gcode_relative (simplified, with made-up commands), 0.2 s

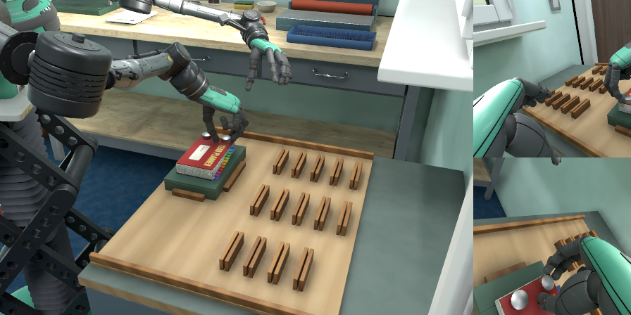R 469 -51 84, 3 0 -100, 97 22 3, 25, tips 15 27 125, 24 67 125, 6 66 125, -10 40 66, -21 38 58. L 573 128 137, -14 -61 -78, -55 71 -45, 96, tips 15 12 123, 21 -106 124, 4 -106 125, -13 -107 122, -28 -104 102. Base. Camera 446 -974 580, 5 86 -52, 100 -6 0

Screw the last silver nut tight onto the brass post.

T1 G91 G1 X-0.5 Y0.5 Z0.1 A-0.1 B-0.1 C0.3 S24.8
T1 M100 (little) 0.0 1.0 0.2
